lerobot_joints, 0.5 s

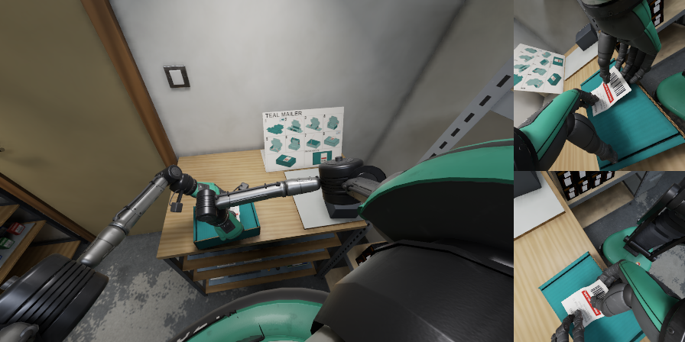R joints 49 30 -84 99 44 -95 -112, 393 -119 922, 65 -19 -74, -76 -21 -61, 14, tips 15 32 124, 21 62 126, 4 62 126, -12 62 122, -28 64 109. L joints 52 0 -60 41 78 -67 -77, 479 -67 909, 2 4 -100, 22 97 5, 96, tips 15 12 123, 21 -106 124, 4 -106 126, -13 -106 122, -28 -104 102. Torso joints 441. Base. Head -29 46. Camera 70 -37 1502, 61 -33 -72, -48 -88 0
{"right_j1.pos": 49.2, "right_j2.pos": 29.7, "right_j3.pos": -83.8, "right_j4.pos": 98.7, "right_j5.pos": 44.2, "right_j6.pos": -95.2, "right_j7.pos": -112.5, "right_grip.pos": 15, "right_thumb_x.pos": 15.4, "right_thumb_y.pos": 32.4, "right_thumb_z.pos": 124.2, "right_index_x.pos": 21.2, "right_index_y.pos": 61.7, "right_index_z.pos": 125.6, "right_middle_x.pos": 3.6, "right_middle_y.pos": 62.0, "right_middle_z.pos": 125.5, "right_ring_x.pos": -12.4, "right_ring_y.pos": 62.2, "right_ring_z.pos": 121.7, "right_little_x.pos": -27.7, "right_little_y.pos": 63.9, "right_little_z.pos": 109.1, "left_j1.pos": 51.7, "left_j2.pos": -0.5, "left_j3.pos": -60.3, "left_j4.pos": 41.4, "left_j5.pos": 77.9, "left_j6.pos": -66.8, "left_j7.pos": -77.3, "left_grip.pos": 100, "left_thumb_x.pos": 14.7, "left_thumb_y.pos": 12.1, "left_thumb_z.pos": 123.0, "left_index_x.pos": 21.4, "left_index_y.pos": -106.3, "left_index_z.pos": 124.0, "left_middle_x.pos": 4.2, "left_middle_y.pos": -105.7, "left_middle_z.pos": 125.6, "left_ring_x.pos": -12.8, "left_ring_y.pos": -106.4, "left_ring_z.pos": 121.8, "left_little_x.pos": -28.3, "left_little_y.pos": -104.4, "left_little_z.pos": 102.2, "t1.pos": 441.2, "forward.pos": 0.0, "left.pos": 0.0, "turn_left.pos": 0.0, "pan.pos": -28.6, "tilt.pos": 45.8}

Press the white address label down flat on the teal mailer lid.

{"right_j1.pos": 49.0, "right_j2.pos": 30.1, "right_j3.pos": -83.8, "right_j4.pos": 99.9, "right_j5.pos": 44.3, "right_j6.pos": -95.7, "right_j7.pos": -111.9, "right_grip.pos": 32, "right_thumb_x.pos": 15.4, "right_thumb_y.pos": 24.4, "right_thumb_z.pos": 124.2, "right_index_x.pos": 21.2, "right_index_y.pos": 71.3, "right_index_z.pos": 124.6, "right_middle_x.pos": 3.6, "right_middle_y.pos": 69.0, "right_middle_z.pos": 125.5, "right_ring_x.pos": -12.4, "right_ring_y.pos": 69.2, "right_ring_z.pos": 121.7, "right_little_x.pos": -27.7, "right_little_y.pos": 71.7, "right_little_z.pos": 109.1, "left_j1.pos": 52.3, "left_j2.pos": -2.6, "left_j3.pos": -60.9, "left_j4.pos": 37.0, "left_j5.pos": 77.2, "left_j6.pos": -66.3, "left_j7.pos": -78.3, "left_grip.pos": 100, "left_thumb_x.pos": 14.7, "left_thumb_y.pos": 12.3, "left_thumb_z.pos": 123.3, "left_index_x.pos": 21.4, "left_index_y.pos": -106.3, "left_index_z.pos": 124.2, "left_middle_x.pos": 3.3, "left_middle_y.pos": -107.7, "left_middle_z.pos": 126.6, "left_ring_x.pos": -12.8, "left_ring_y.pos": -106.6, "left_ring_z.pos": 121.7, "left_little_x.pos": -27.7, "left_little_y.pos": -105.0, "left_little_z.pos": 102.0, "t1.pos": 440.8, "forward.pos": 0.0, "left.pos": 0.0, "turn_left.pos": 0.0, "pan.pos": -28.5, "tilt.pos": 45.8}
